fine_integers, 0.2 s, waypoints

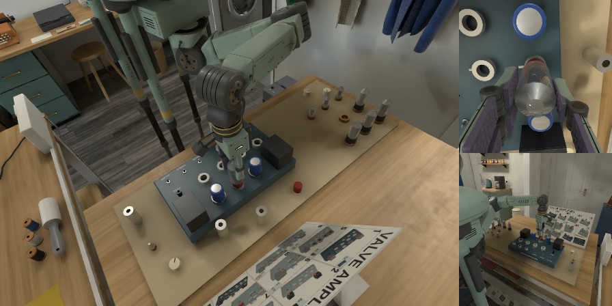R 641 -235 149, 1 0 -100, 96 -26 1, 36. Base. Camera 925 -459 655, -50 38 -77, 71 70 -12
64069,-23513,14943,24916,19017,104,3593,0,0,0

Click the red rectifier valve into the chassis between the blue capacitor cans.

64210,-23503,13643,24962,19059,2,2639,-1,-4,0
